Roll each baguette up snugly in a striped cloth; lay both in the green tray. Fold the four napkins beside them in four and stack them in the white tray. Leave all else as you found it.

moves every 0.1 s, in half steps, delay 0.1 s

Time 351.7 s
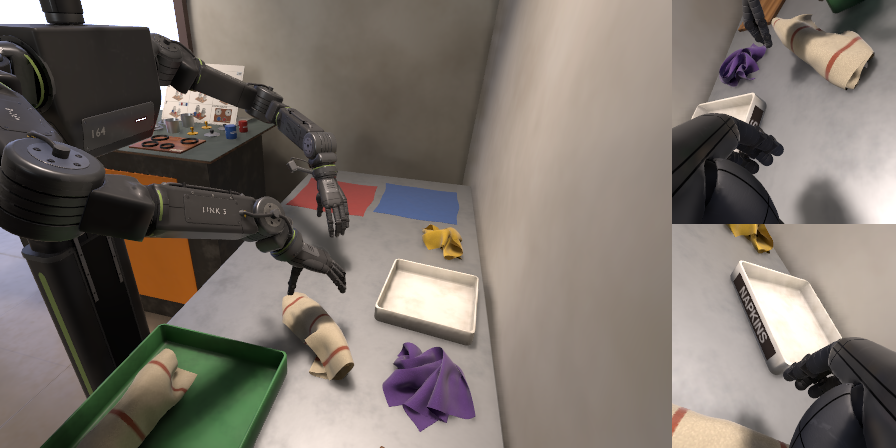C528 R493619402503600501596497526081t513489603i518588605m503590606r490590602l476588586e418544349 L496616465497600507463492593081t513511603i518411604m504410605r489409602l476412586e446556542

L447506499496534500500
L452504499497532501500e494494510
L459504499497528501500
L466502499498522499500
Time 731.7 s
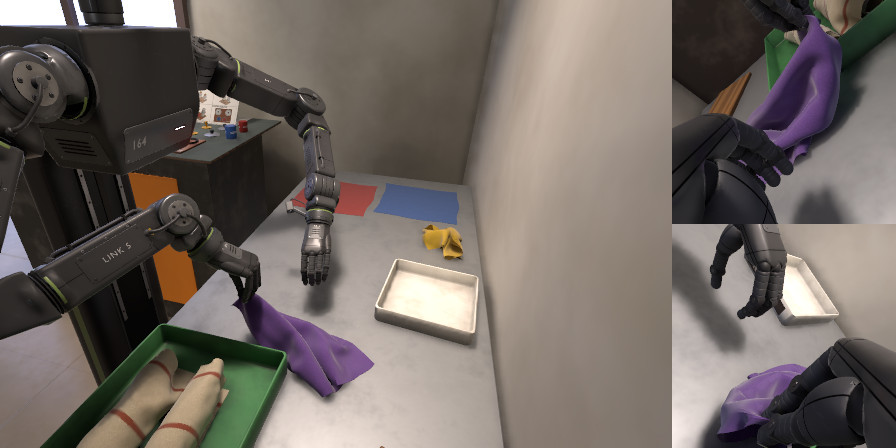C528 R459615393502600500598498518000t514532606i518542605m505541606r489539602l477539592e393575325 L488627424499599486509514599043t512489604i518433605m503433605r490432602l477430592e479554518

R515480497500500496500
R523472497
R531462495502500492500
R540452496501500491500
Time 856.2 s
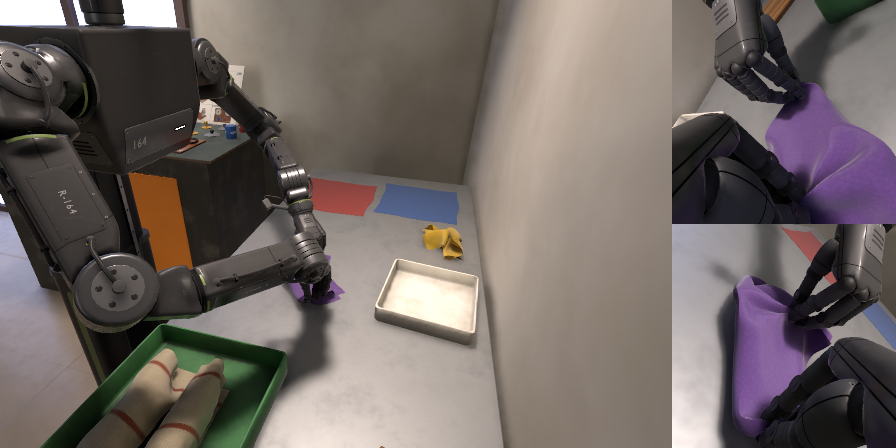C528 R489635415501600505511495599000t512531606i519542606m502539606r489538602l476540592e429580347 L485633446501600497449503586000t512472605i518460605m505459606r489461603l477460592e445573535

R530516462500488500500 L507524460501480498500
R526510467498490499500 L507518465500482500500
R522508471 L507514469500486500500
R517504480498496499500 L504510477500490500500
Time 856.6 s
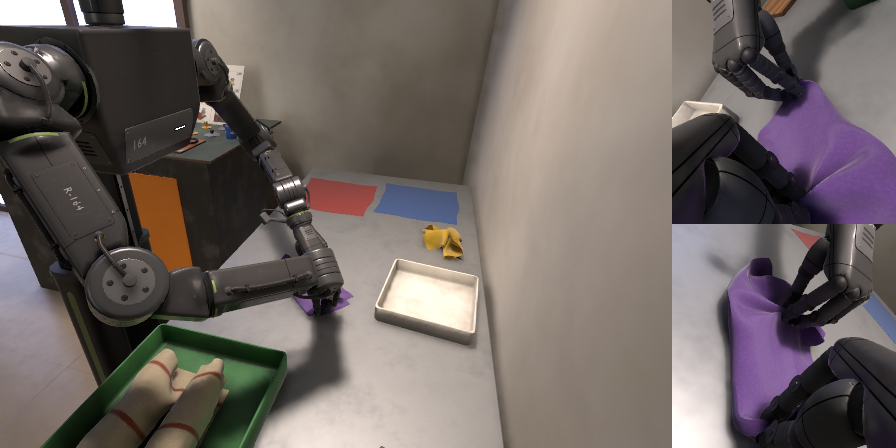C528 R494638409500600506504494600000t512531606i519542606m502540606r489538602l476540592e433578349 L487637439502600497439504580000t512472605i518460605m505459606r489461603l477460592e442581527

R511502486500496500500 L503508483
R505502491
hold
hold
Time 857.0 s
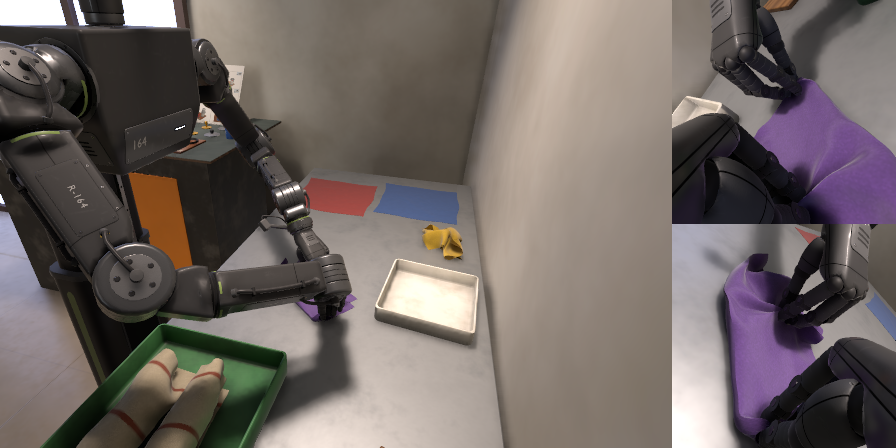C528 R497639406500600506502494600000t512531606i519542605m502540606r489538602l476540592e435578350 L488638436502600497436504577000t512472605i518460605m505459606r489461603l477460592e442584523

R498498499
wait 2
Lt503477491i498511495m499506496r500498500l499498501
Lt501492497i500496500m498493499r499490501l497491502
Lt500510499i501479501m498477501r499478501l499478501
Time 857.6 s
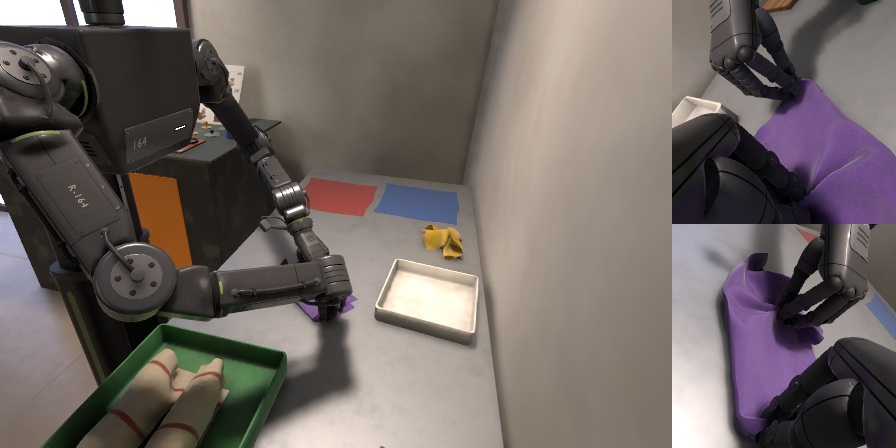C528 R497639406500600506502494600000t512531606i519542605m502540606r489538602l476540592e435578350 L488638436502600497436504577000t512472605i520460605m504458606r489459603l476458592e442584523

Lt500517500i499474501m500477499r500475500l501477500
L497498501500498500500t500519500i499479499r501483499
Lt500511500i498490499m500492498r501491498l501492499
Lt500504500r501497499l501495499
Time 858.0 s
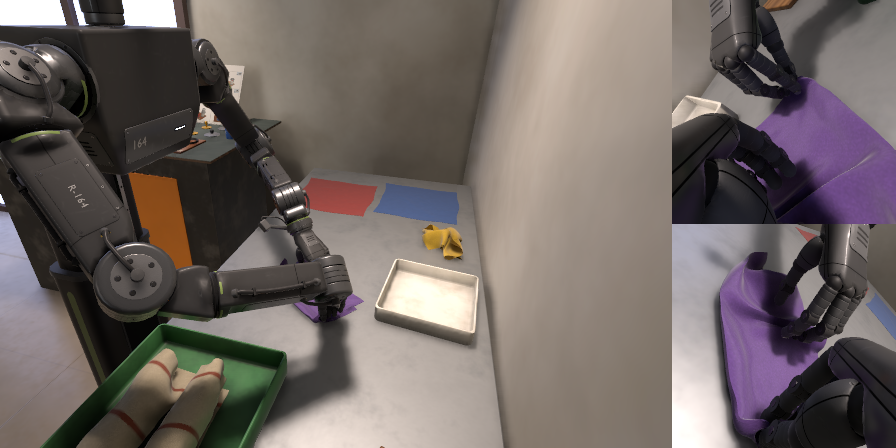C528 R497639406500600505502495600000t512531606i519542605m502540606r489538602l476540592e435578350 L488638436502600497436504577040t512487604i519434606m504435605r489434603l476435593e441584523

L498500499m500498500
Ll501498499
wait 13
L497496501
R498498499 L497492501500502500500
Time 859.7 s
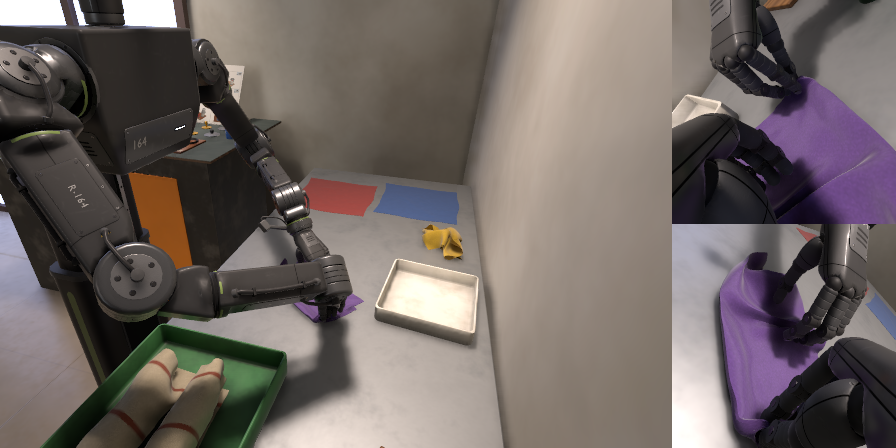C528 R497639406500600505502495600000t512531606i519542605m502540606r489538602l476540592e435578350 L488638436502600497435504576044t512489604i518432605m503432605r490432602l477430592e441584523

R499498497 L497484501
R502498497 L496478502500504500500
R503500495 L496470502
R503500495 L495466504501504498500
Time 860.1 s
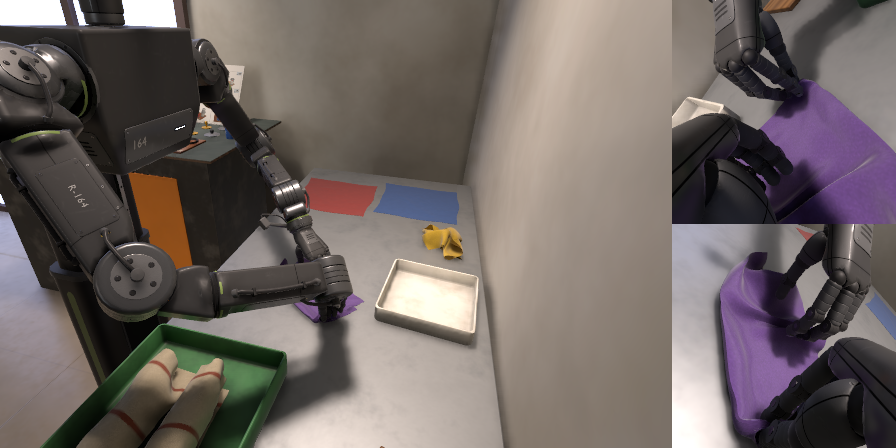C528 R497639406500600505502495600000t512531606i519542605m502540606r489538602l476540592e435577350 L488636436502600497436503577044t512489604i518432605m503432605r490432602l477430592e442584524

R504500493 L494460506501506498500
R505498491 L490460506500508500500
R508498491 L484460507500512500500
R509498489 L482462508500514500500
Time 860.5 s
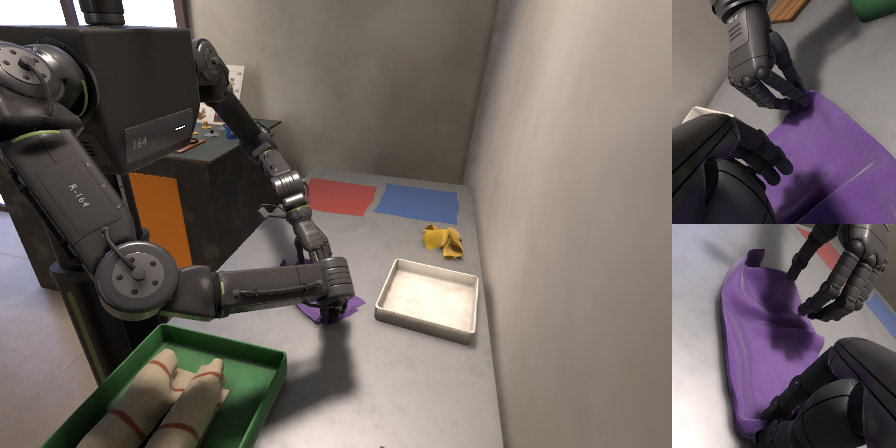C528 R498639405500600505502495600000t512531606i519542605m502540606r489538602l476540592e435577350 L487630437502600497439504579044t512489604i518432605m503432605r490432602l477430592e443581526

R512498488 L476466509500516500500
R513498487 L472468509500518500500
R513498487 L468472507500518500500
R512500488 L468474507500520500500
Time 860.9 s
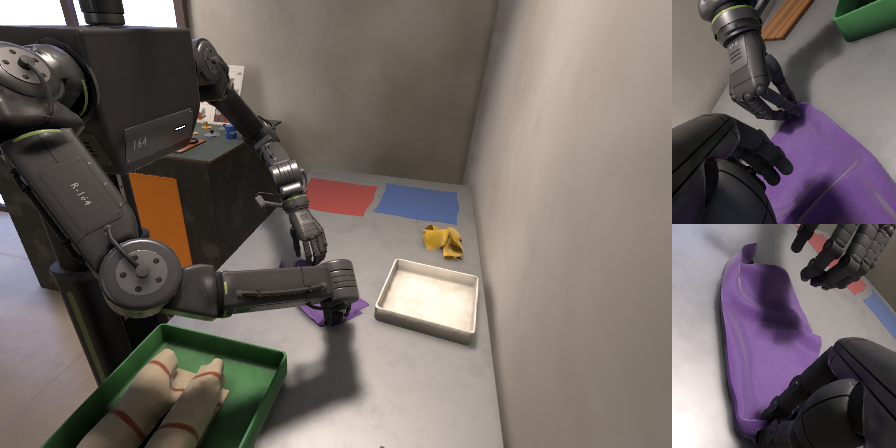C528 R500639403500600506502494600000t512531606i519542605m502540606r489538602l476540592e437576351 L484625439502600497446504584044t512489604i518432605m503432605r490432602l477430592e445578530

R509500489 L471478506501518503500
R509500489 L475482506499514502500
L481486505500510500500
R504498493 L486490504500508500500
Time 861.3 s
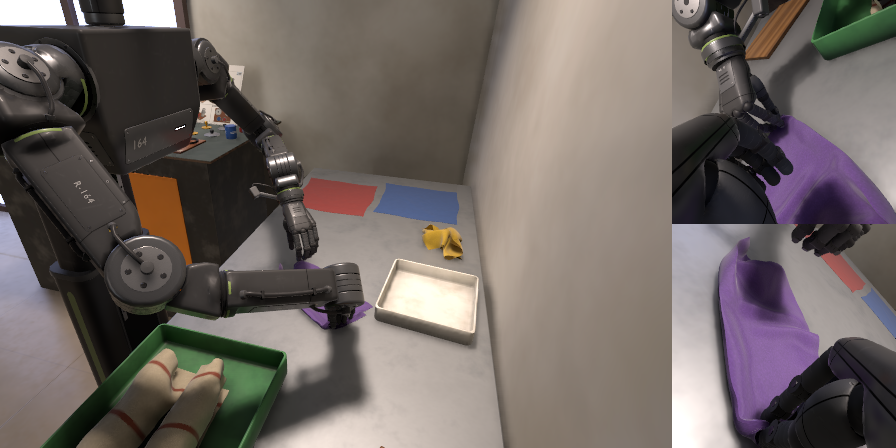C528 R502639401500600506501494600000t512531606i519542605m502540606r489538602l476540592e438576352 L479621440502600497455504589044t512489604i518432605m503432605r490432602l477430592e446574533

hold
L496496500
hold
hold
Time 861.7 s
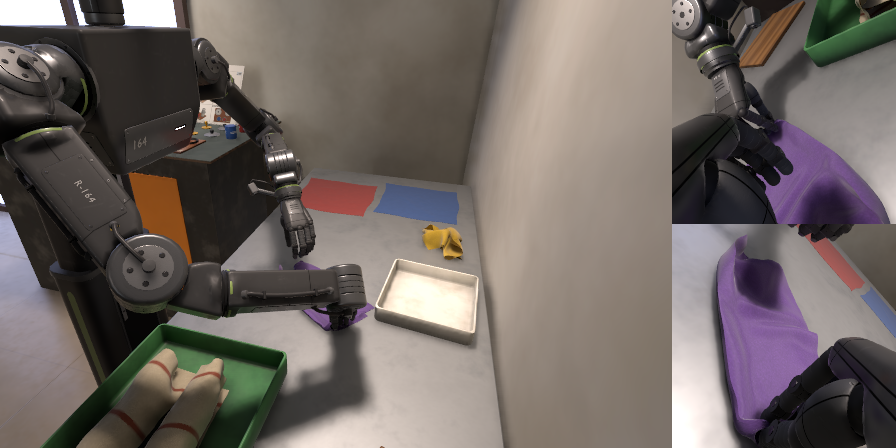C528 R503639400500600505502495600000t512531606i519542605m502540606r489538602l476540592e439575352 L477620440501600497458504591044t512489604i518432605m503432605r490432602l477430592e446573534

Rt503526489i498488495m502495497r500503501l499502501
Rt501509496i499503500m501507500r499514502l497511502
Rt501488499i500520501m501525502r498525502l499523501
Rt501480499i501524501m500524501r499527500l501524499
Rt500478500i500520499m501516499r501516498
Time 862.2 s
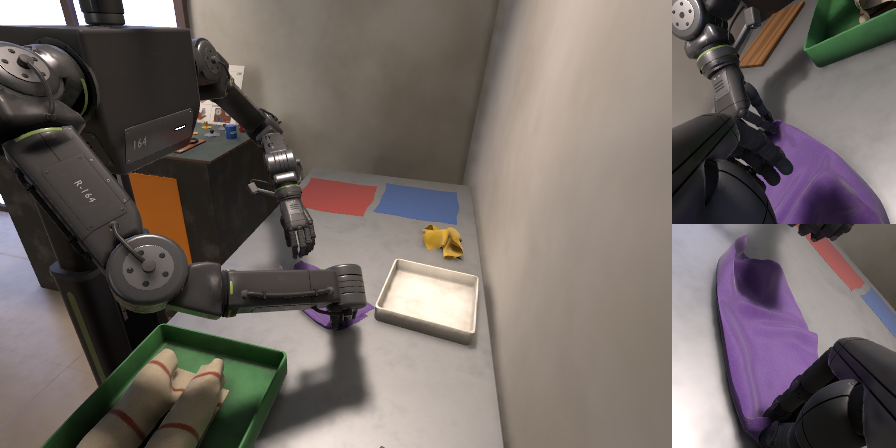C528 R503639400500600505502495600004t512532605i517547607m503549607r488552604l474552594e439575352 L477620440501600497458504591044t512489604i518432605m503432605r490432602l477430592e446573534

Rt500488499i500511498m501508497l501508499
Ri500504499l501504499
Rt500499500
Rm500501500
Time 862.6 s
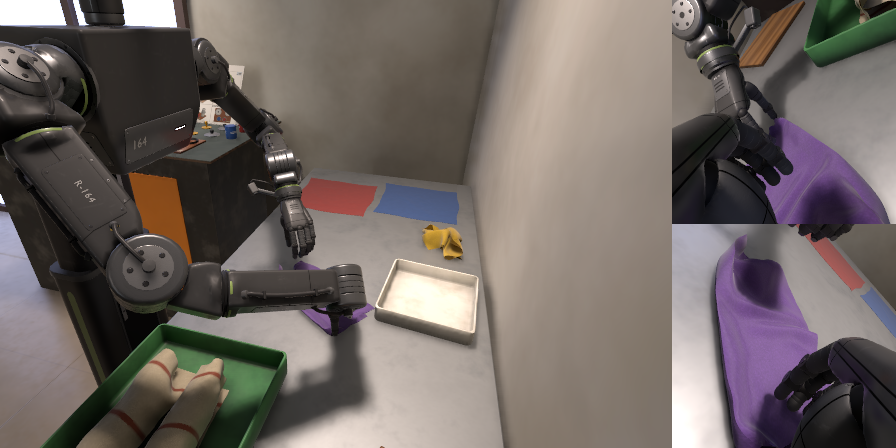C528 R503639400500600505502495600043t513511604i518567605m504567605r489567602l476569592e439575352 L477620440501600497458504591044t512489604i518432605m503432605r490432602l477430592e446573534

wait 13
R498492499500502500500
R498486499500504500500
R497472498500508500500
R495462497500512500500
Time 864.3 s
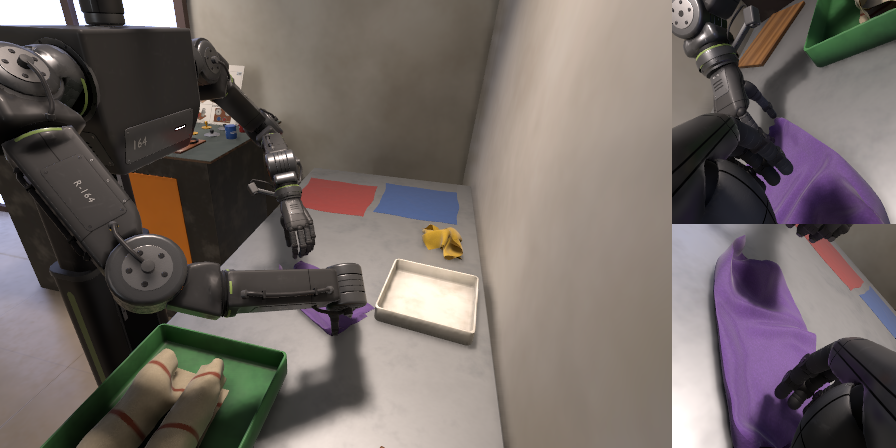C528 R503638400500600505502495600044t513511605i518568605m504568605r489568602l477570591e438575351 L477620440501600497458504591044t512489604i518432605m503432605r490432602l477430592e446573534

R490454494500518500500e482490459
R486450492500524500500
R478452490500530500500
R472460488500536500500
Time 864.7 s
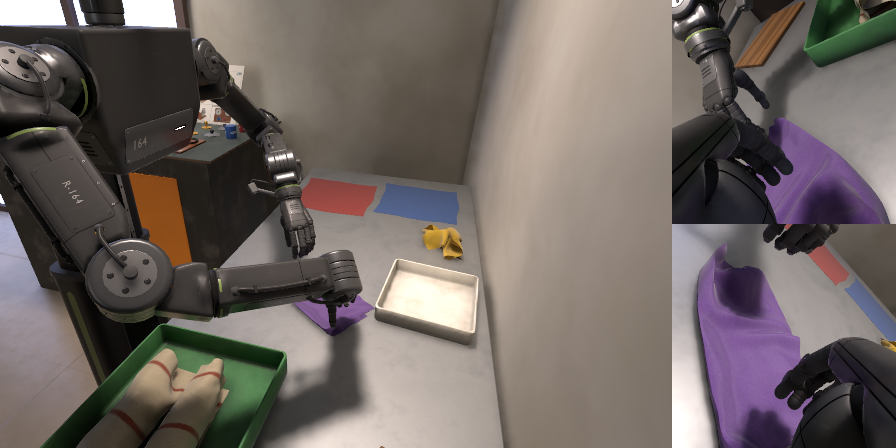C528 R502631399500600505512495599044t513511605i518568605m504568605r489568602l477570591e435574345 L477620440501600497458504591044t512489604i518432605m503432605r490432602l477430592e446573534

R466468487500542500500
R461476487500544500500
R459480487500546500500
R456484488500546500500
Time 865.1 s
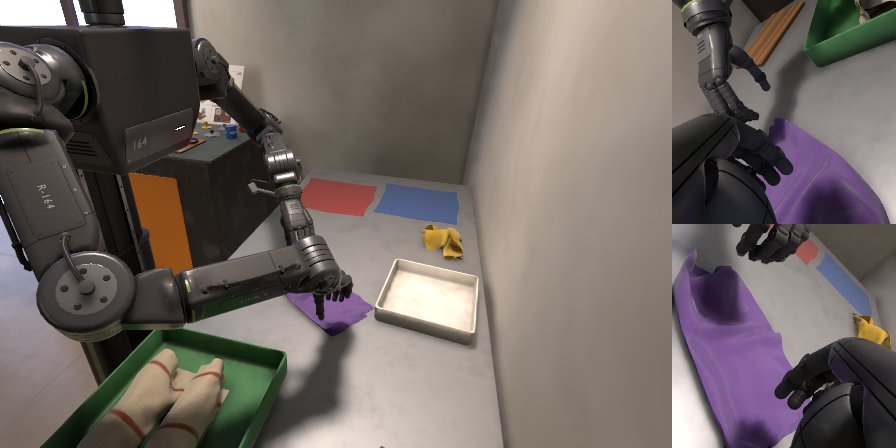C528 R498626397502600504534496594044t513511605i518568605m504568605r489568602l477570591e427574337 L477620440501600497458504591044t512489604i518432605m503432605r490432602l477430592e446573534

R456484488500548500500
R457482486502548501500
R456482488502548501500
R458484489500548500500
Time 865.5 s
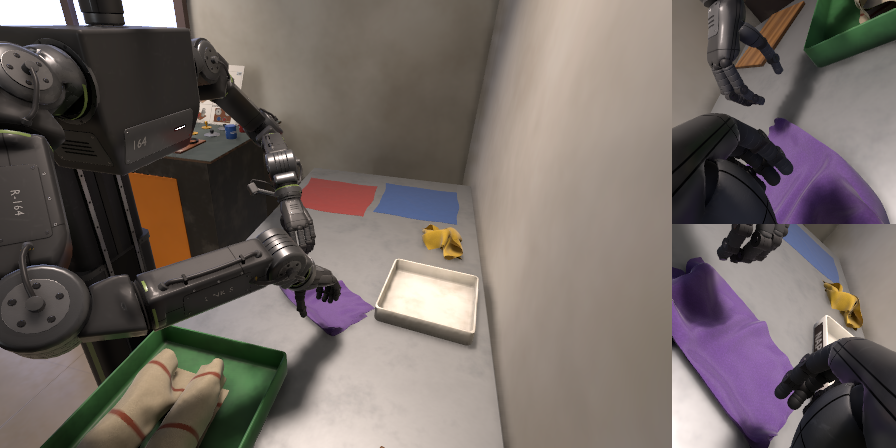C528 R491623395503600503558496581044t513511605i518568605m504568605r489568602l477570591e417575331 L477620440501600497458504591044t512489604i518432605m503432605r490432602l477430592e446573534

R457486491500548500500
R459488494500548500500
R459490499499548502500
R461492503500548500500
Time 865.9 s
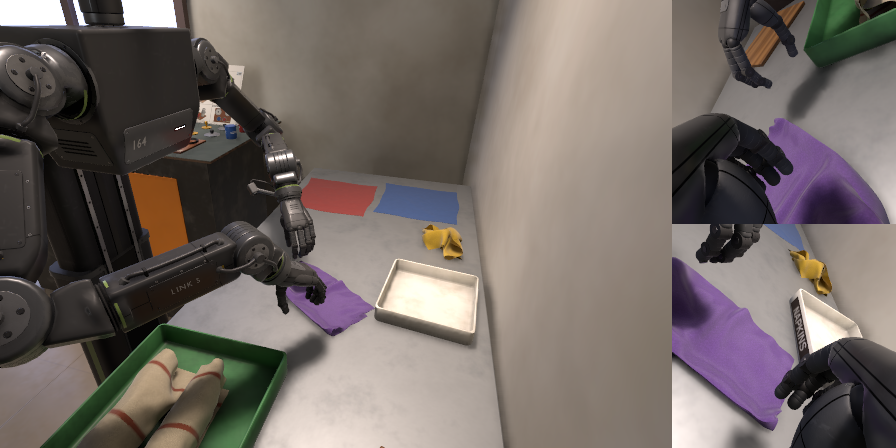C528 R484621393503600502578496562044t513511605i518568605m504568605r489568602l477570591e407577329 L477620440501600497458504591044t512489604i518432605m503432605r490432602l477430592e446573534

R461496507500548500500
R462498510500548500500
R461500512500548500500
R461500512498548499500
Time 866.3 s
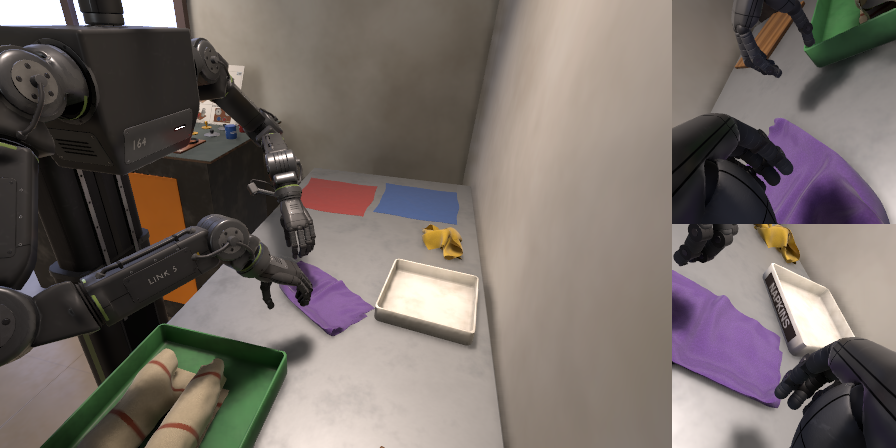C528 R477620394503600502592496538044t513511605i518568605m504568605r489568602l477570591e399582333 L477620440501600497458503591044t512489604i518432605m503432605r490432602l477430592e446573534

R460500513498548499500
R461498514500548500500
R461498514500546500500
R462498517500546500500e430550612
